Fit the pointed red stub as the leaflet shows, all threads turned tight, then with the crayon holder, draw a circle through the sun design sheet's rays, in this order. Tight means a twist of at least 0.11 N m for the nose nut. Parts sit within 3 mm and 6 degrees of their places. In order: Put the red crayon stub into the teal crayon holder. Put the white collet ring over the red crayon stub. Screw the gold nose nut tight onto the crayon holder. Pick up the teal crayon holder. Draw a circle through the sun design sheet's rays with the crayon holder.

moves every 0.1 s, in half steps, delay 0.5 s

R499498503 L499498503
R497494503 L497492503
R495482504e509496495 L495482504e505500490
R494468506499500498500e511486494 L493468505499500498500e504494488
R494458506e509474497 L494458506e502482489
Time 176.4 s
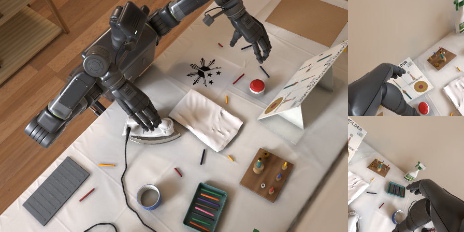C560 R449726384500600500576500434096t515488623i521606624m504606625r487607622l472604602e371723374 L534730438500600500424500565096t515512623i521394624m504394625r487393622l472396602e517724520

R496452506497500499500e505464502 L496450506499500498500e496472489
R497444503e506458506 L497442503e491464486
R499440503e509456507 L498440501e488462483
R499446503e505456507 L498446501e490462489
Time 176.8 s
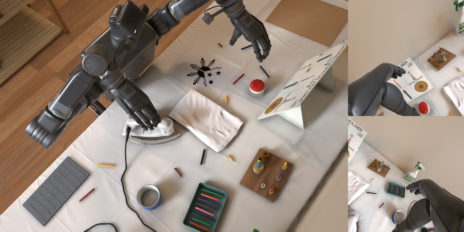C560 R449724384500600500576500435096t515488623i521606624m504606625r487607622l472604602e372722374 L534728438500600500424500565096t515512623i521394624m504394625r487393622l472396602e518724520

R500450500e501454508 L500450500e488460491
R498454501e496456508 L501454502e488460496
R498452501e499456509 L499452503e488460496
R501452502e499456509 L499454503e487462494
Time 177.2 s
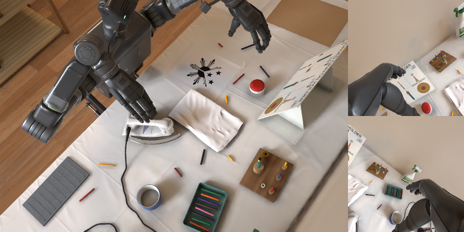C560 R448714385501600499576498434096t515488623i521606624m504606625r487607622l472604602e373715374 L533717439501600499424501565096t515512623i521394624m504394625r487393622l472396602e517718518

R501454502e499458509 L500456500e490464495
R501456502e498458507 L500456500e489464493
R500454500e498456507 L500454500e487460494
R500454500e498456507 L498454501e488460496
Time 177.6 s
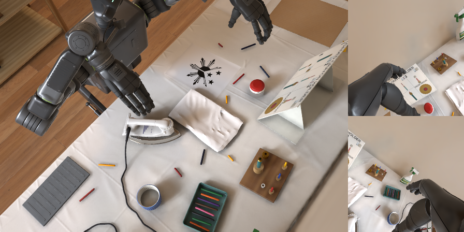C560 R448704385501600499576499434096t515488623i521606624m504606625r487607622l472604602e373706376 L533707439501600500424501565096t515512623i521394624m504394625r487393622l472396602e514710516

R500456500e498458507 L501456502e490462495
R501458502e500458506 L501456502e489462493
R500456500e500460506 L500458500e488464491
R500458500500500500500e502462506 L500460500e490466491
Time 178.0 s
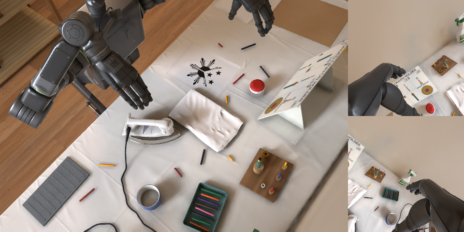C560 R448695385501600499576499435096t515488623i521606624m504606625r487607622l472604602e373697378 L533698438501600500424501565096t515512623i521394624m504394625r487393622l472396602e512702515

R500460500e502462506 L500462500e491468493
R501462502e502462506 L501460502500500500500e492468490
R501460502501500502500e504462505 L500460500e491468488
R501464502e503464501 L500464500501500502500e494472489
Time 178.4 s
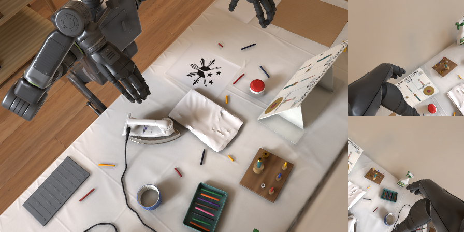C560 R448686385501600499576499435096t515488623i521606624m504606625r487607622l472604602e372688379 L533689438501600500424501565096t515512623i521394624m504394625r487393622l472396602e510694514

R500472500e499472498 L503474501e499480492
R500484500 Le500494489
R500494500 L500496500
hold
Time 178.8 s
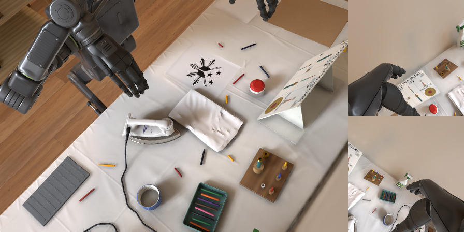C560 R449678385500600499576499435096t515488623i521606624m504606625r487607622l472604602e372681381 L534682438501600500424501566096t515512623i521394624m504394625r487393622l472396602e508687512

hold
hold
hold
hold
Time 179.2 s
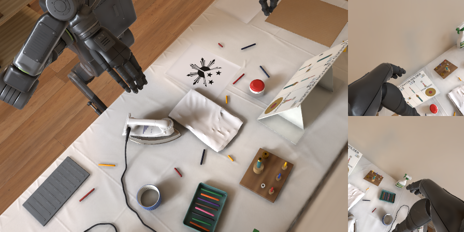C560 R449674384500600500576500435096t515488623i521606624m504606625r487607622l472604602e373675381 L534678438500600500424500565096t515512623i521394624m504394625r487393622l472396602e507683510

B505495500
B515485500
B527473500
B535465500
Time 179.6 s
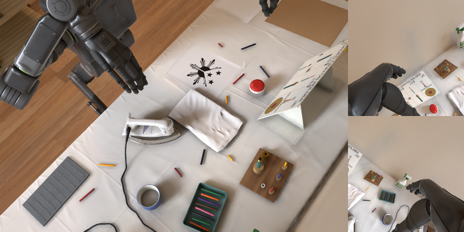C560 R449674384500600500576500435096t515488623i521606624m504606625r487607622l472604602e373675381 L534678437500600500424500565096t515512623i521394624m504394625r487393622l472396602e507683509

B539461500
R500502494502500499500 B540460500
B536465500
R500492517 B528473500
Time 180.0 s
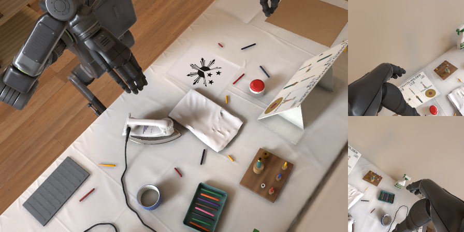C560 R450673382500600499576499435096t515488623i521606624m504606625r487607622l472604602e373675377 L534677435500600499424500565096t515512623i521394624m504394625r487393622l472396602e507683506

B516484500
hold
hold
B500500500
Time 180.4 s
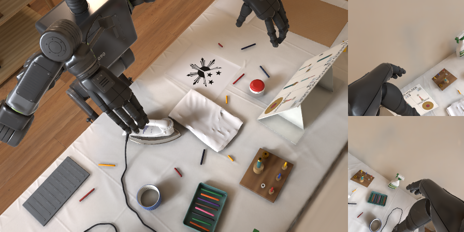C560 R451675354500600500575500434096t515488623i521606624m504606625r487607622l472604602e374675355 L536678407500600501424499566096t515512623i521394624m504394625r487393622l472396602e509683483

B502498500
B503497500
B504496500
B504496500
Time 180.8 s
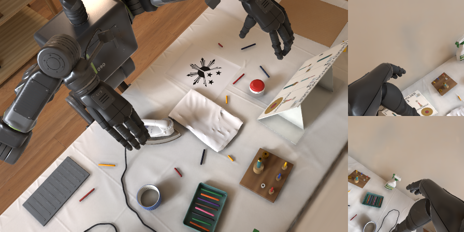C560 R452674347500600500576500435096t515488623i521606624m504606625r487607622l472604602e376675344 L537677400500600500424500565096t515512623i521394624m504394625r487393622l472396602e510683473

B504496500
B505495500
B506494500
B506494500
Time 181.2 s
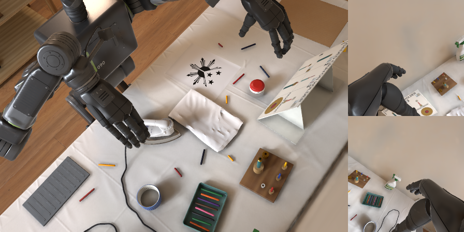C560 R452674346500600500576500434096t515488623i521606624m504606625r487607622l472604602e376675343 L537678400500600500424500565096t515512623i521394624m504394625r487393622l472396602e510683472

B506494500
B507493500
B507493500
B507493500
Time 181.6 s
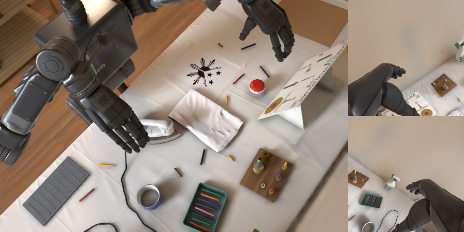C560 R452674344500600500576500435096t515488623i521606624m504606625r487607622l472604602e376675340 L537677397500600500424500565096t515512623i521394624m504394625r487393622l472396602e510683469

B507493500
B508492500
B508492500
B508492500
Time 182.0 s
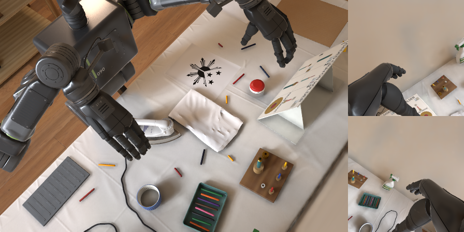C560 R453674339500600500576500435096t515488623i521606624m504606625r487607622l472604602e376675337 L537678393500600500424500565096t515512623i521394624m504394625r487393622l472396602e510683465

B508492499
B508492500
B507493500
B507493500
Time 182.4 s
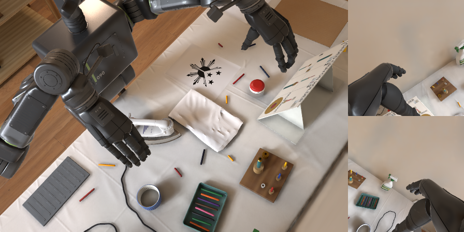C560 R453674335500600500576500435096t515488623i521606624m504606625r487607622l472604602e376675332 L538677389500600500424500565096t515512623i521394624m504394625r487393622l472396602e511683461

B507493500
B507493500
B507494500
B506494500
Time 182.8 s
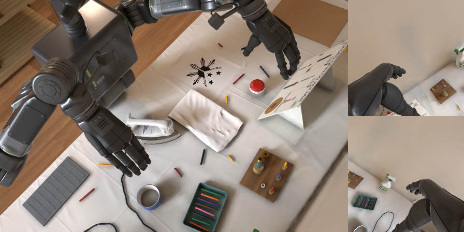C560 R453674330500600500576500435096t515488623i521606624m504606625r487607622l472604602e377675327 L538678383500600500424500565096t515512623i521394624m504394625r487393622l472396602e511683456

B506494500
B505495500
B504496500
B504496500
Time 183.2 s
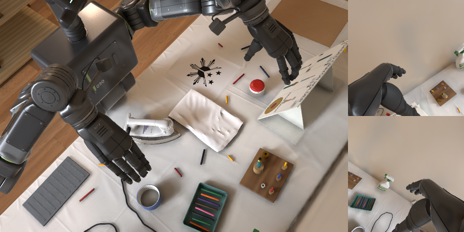C560 R453674326500600500576500434096t515488623i521606624m504606625r487607622l472604602e377675323 L538677380500600500424500566096t515512623i521394624m504394625r487393622l472396602e511683452

B504496500
hold
B502498500
hold
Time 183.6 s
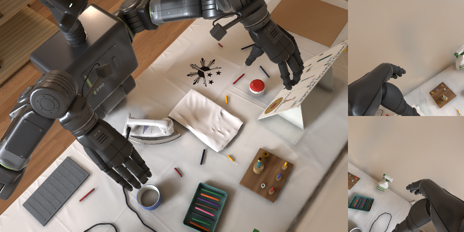C560 R454674323500600500576500434096t515488623i521606624m504606625r487607622l472604602e377675320 L538677376500600500424500566096t515512623i521394624m504394625r487393622l472396602e512683448

hold
hold
hold
hold
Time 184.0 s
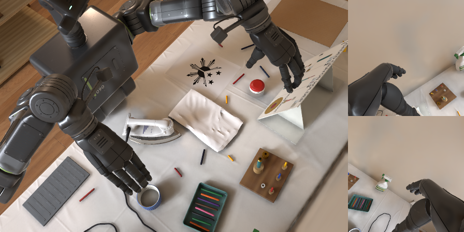C560 R454674321500600500576500434096t515488623i521606624m504606625r487607622l472604602e377675318 L539678374500600500424500565096t515512623i521394624m504394625r487393622l472396602e512683447

hold
hold
hold
hold
hold
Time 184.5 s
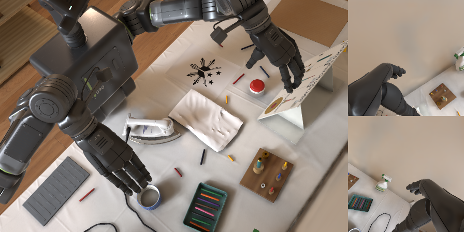C560 R454674321500600500576500434096t515488623i521606624m504606625r487607622l472604602e377675317 L539677374500600500424500566096t515512623i521394624m504394625r487393622l472396602e512683446

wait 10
Li499500500m500510500r500504501
Li497500500m500534493r500524499l501512505
Li495500500m501555471r501558481l504543504
Li495500500m502549457r502560455l507563481
Lm502527461r503538450l506550456
Lm501508480r501511464l503522459
Lm501503492r501500486l500502478
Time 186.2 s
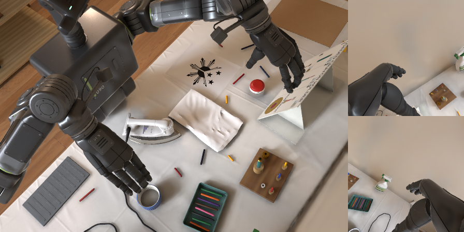C560 R454674321500600500576500434096t515488623i521606624m504606625r487607622l472604602e377675317 L539677374500600500424500566096t515512623i521394624m504400625r488396622l472396602e512683446

Lm500500495r500500495l500498493
Ll501500496
Lr500500499l501500496
Ri501500500r500492501l500499501 Ll500500498
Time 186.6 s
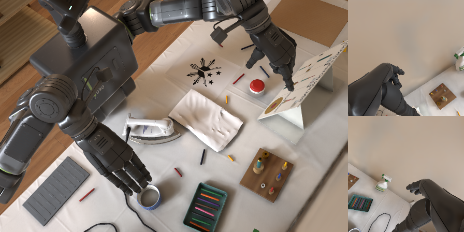C560 R454674321500600500576500434096t515488623i521606624m504606625r487607622l472604602e377675317 L539677374500600500424500565072t515512623i515395624m506456581r490460575l479462575e512683446

Ri502500500m501500500r500462496l502480507
Ri502500500m502500500r502437471l505448498 Ll500500499
Rm502500500r502446450l507437471
Rr502473451l505458452
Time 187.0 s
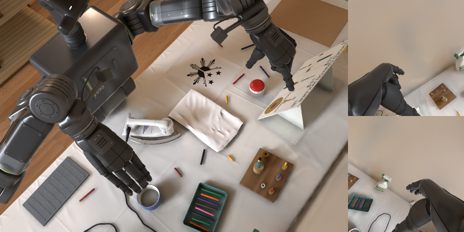C560 R454674321500600500576500434096t515488623i521606624m504606625r487607622l472604602e377675317 L539677374500600500424500565072t515512623i515395624m506456575r490460567l479461562e512683446

Rr501495473l502486464
Rl500501482
Rr500501497l500501496
Rl500501497
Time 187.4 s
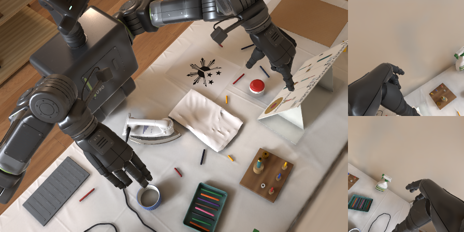C560 R454674321500600500576500434096t515488623i523605624m505606625r488553606l475566607e377675317 L539677374500600500424500566072t515512623i515395624m506456575r490460566l478461560e512683446

R499500504l501500498
R503504508504500501500
R507512512509498501500
R513520519515498501500
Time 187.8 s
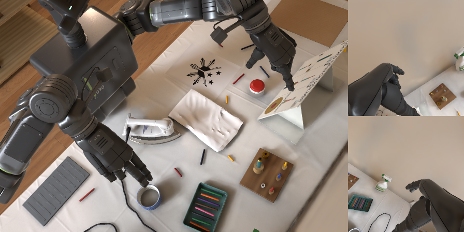C560 R454674321500600500576500434096t515488623i523606624m506606625r490540568l478539562e377675317 L539677374500600500424500566072t515512623i515395624m506456575r490460566l479461559e512683446

R518528527522496501500
R522534537528496500500e511514494
R523542545535498502500e511516494
R524546553540498505500e514522493
R524548561547498506500e518528491
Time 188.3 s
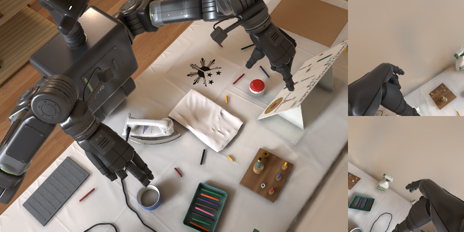C560 R455675322500600503576502435096t515488623i523606624m506606625r490540566l479539560e378676317 L539677374500600500424500566072t515512623i515395624m506456575r490460566l479461559e512683446

R525548568554500508500e522532490
R523548575560502512500e526536490
R519544582566504517500e526542490
R516536586570506521500e524546491
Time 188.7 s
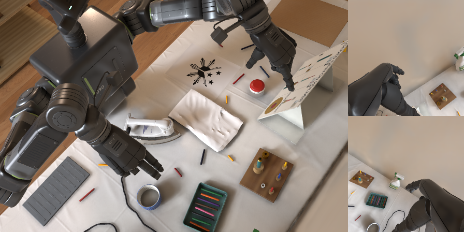C560 R459682329498598521577515438096t515488623i523606624m506606625r490540566l479539560e380678316 L539677374500600500424500566072t515512623i515395624m506456575r490460566l479461559e512683446

R513528587575510526500e524548491
R511518588581512534500e527554492
R509508582585512541500e525560493
R509496571587512547500e526562495
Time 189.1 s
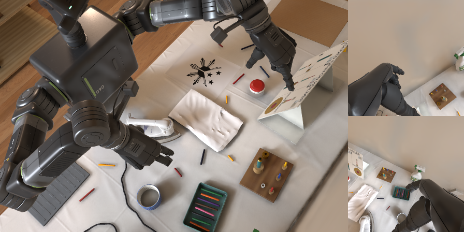C560 R463692344491584554575541448096t515488623i523606624m506606625r490540566l479539560e384685314 L539677374500600500424500566072t515512623i515395624m506456575r490460566l479461559e512683446

R511486560588512555500e525564497
R515478548589510563500e523566500
R521472533592508571500e522570503
R530470512592506577500e517574505
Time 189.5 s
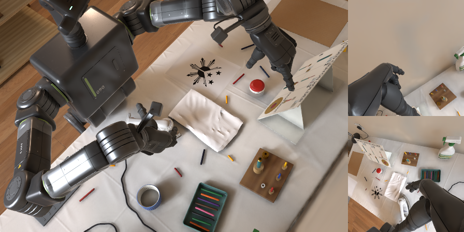C560 R466697362483544588561575474096t515488623i523606624m506606625r490540566l479539560e389694313 L539677374500600500424500566072t515512623i515395624m506456575r490460566l479461559e512683446

R542472493594504583500e515576507
R553480476595500587500e512578510
R560492459596492588500e509578514
R566510446599486590500e508580516
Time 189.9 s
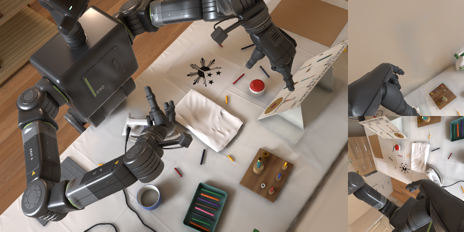C560 R468692375487480597526594523096t515488623i523606624m506606625r490540566l479539560e394707312 L539677374500600500424500565072t515512623i515395624m506456575r490460566l479461559e512683446

R572530435599480590500e505580519
R573552431598474588500e502580523
R572572429602468586500e499578526
R567594433602466580500e496576529
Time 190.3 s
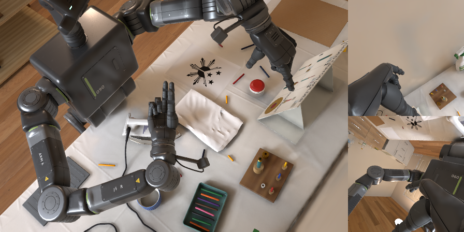C560 R477685374518427566479563575096t515488623i523606624m506606625r490540566l479539560e397721313 L539678374500600500424500566072t515512623i515395624m506456575r490460566l479461559e512683446

R564612441601462574500e492572531
R556628450602462569500e491570533
R550638461602462563500e489566534
R538642471602464557500e485562535
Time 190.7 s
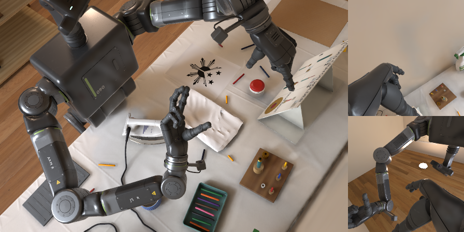C560 R494690360564426520452482586096t515488623i523606624m506606625r490540566l479539560e398737317 L539678374500600500424500565072t515512623i515395624m506456575r490460566l479461559e512683446

R529646485599466549500e485560535
R520644497597468544500e483554534
R513642506595470540500e483550534
R505630513589474534500e482544532
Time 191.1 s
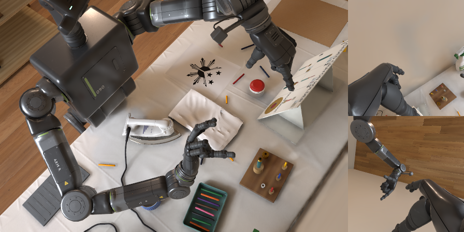C560 R509713347593464502466413535096t515488623i523606624m506606625r490540566l479539560e396751323 L539677374500600500424500566072t515512623i515395624m506456575r490460566l479461559e512683446

R499624520583478529500e482540532
R494612525578482527500e483536530
R491598529570486523500e484530527
R489586529563488520500e485526524
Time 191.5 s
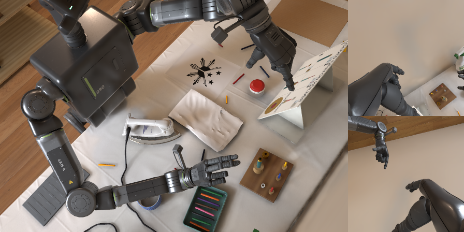C560 R516743344599496514502406465096t515488623i523606624m506606625r490540566l479539560e393762329 L539678374500600500424500565072t515512623i515395624m506456575r490460566l479461559e512683446

R489574528555490516500e487522522
R487562524547492513500e489518517
R489550521538496510500
R489536517529498509500
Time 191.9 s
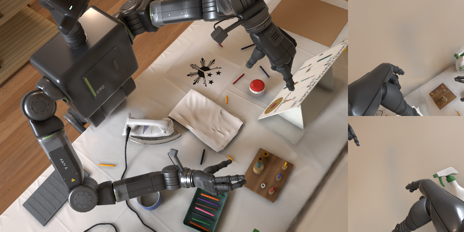C560 R516769348595505532529445422096t515488623i523606624m506606625r490540566l479539560e390771336 L539677374500600500424500566072t515512623i515395624m506456575r490460566l479461559e512683446

R492524514519498506500
R495512508510498505500
hold
R498498501500500500500
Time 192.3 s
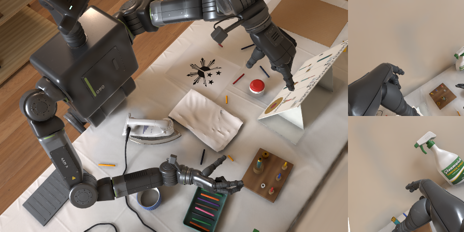C560 R514785354591502541540484410096t515488623i523606624m506606625r490540566l479539560e387775340 L539678374500600500424500565072t515512623i515395624m506456575r490460566l479461559e512683446

hold
hold
hold
hold
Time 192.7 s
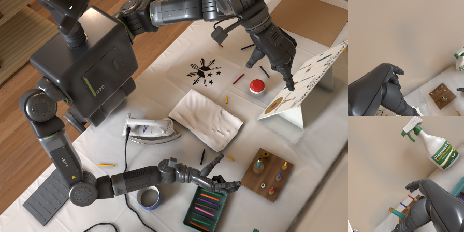C560 R513791357591500542542500409096t515488623i523606624m506606625r490540566l479539560e386777342 L539677374500600500424500566072t515512623i515395624m506456575r490460566l479461559e512683446

R498496501
R498494501
hold
hold
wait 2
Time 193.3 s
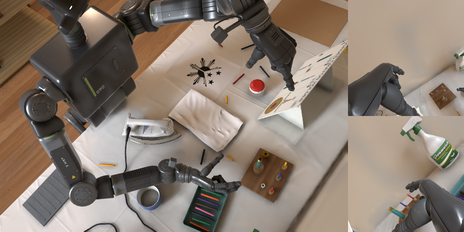C560 R513791357591500542542500409096t515488623i523606624m506606625r490540566l479539560e386777342 L539678374500600500424500566072t515512623i515395624m506456575r490460566l479461559e512683446

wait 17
Rt500503501i500494501m500497500 L500524494t500497501i500509502
R496496501502498499500t500508501i500488501m500491500 L503554484500502500500t500491502i500514502
Rt500512501i501486501m500488500 L508584476t500489501i500516501
Rt500512500i501488500m500488500 L509596471500502500500t500489500i500512500
Rt500511500i500489500m500488500 L508606469500502500500t500490500i500511500
R498498501t500512500i500489500m500488500 L508608469500504500500t500489500i500512500
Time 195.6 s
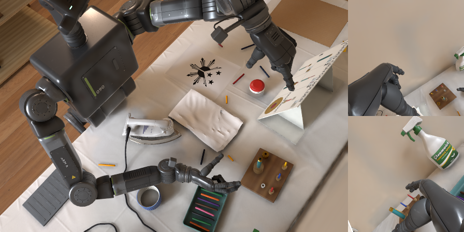C560 R513791357591500542542500409096t515488623i523606624m506606625r490540566l479539560e385777342 L539678374500600500424500566072t515512623i515395624m506456575r490460566l479461559e512683446

Rt500514500i500488500m500488500 L508604469t500487500i500512500e511560507
Rt500512500i500489500m500488500 L507606468500504500500t500489500i500512500
Rt500511500i500495500m500489500 L508604469t500490500i500512500
Rt500503500i500496500m500495500 L508608469t500491500i500506500
